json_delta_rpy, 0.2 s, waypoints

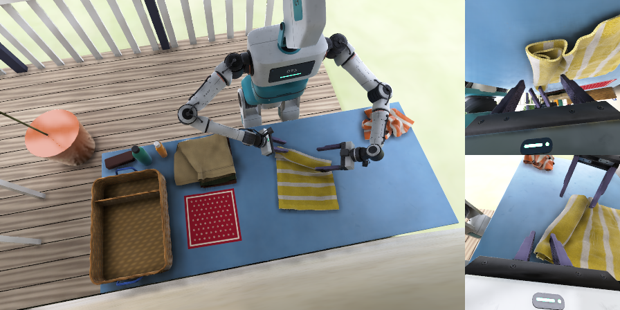R 367 -46 36, 7 76 -65, 100 -8 1, 40. L 481 99 60, -30 -71 -64, 92 -39 0, 96. Base. Camera 850 -400 1296, -37 6 -93, 22 98 -3

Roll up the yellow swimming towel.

{"right": {"position": {"x": -0.1, "y": 0.0, "z": -0.3}}, "left": {"position": {"x": 0.2, "y": -0.3, "z": -19.2}, "rotation": {"roll": 0.1, "pitch": -0.2, "yaw": 0.2}}}
